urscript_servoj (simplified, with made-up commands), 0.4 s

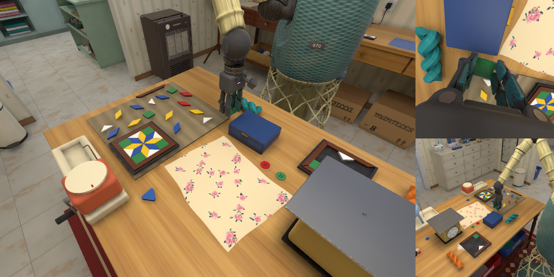R joints 145 27 15 127 -60 -37 -12, 580 -242 108, 0 -1 -100, 89 -45 1, 38. Torso joints 604. Base. Camera 1185 -66 577, -64 -29 -71, -40 92 -1
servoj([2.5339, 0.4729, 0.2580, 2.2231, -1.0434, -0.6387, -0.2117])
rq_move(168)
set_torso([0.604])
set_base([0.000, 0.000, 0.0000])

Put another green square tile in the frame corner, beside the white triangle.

servoj([2.4804, 0.3272, 0.3943, 2.2138, -0.9827, -0.6074, -0.0935])
rq_move(181)
set_base([0.000, 0.000, 0.0002])
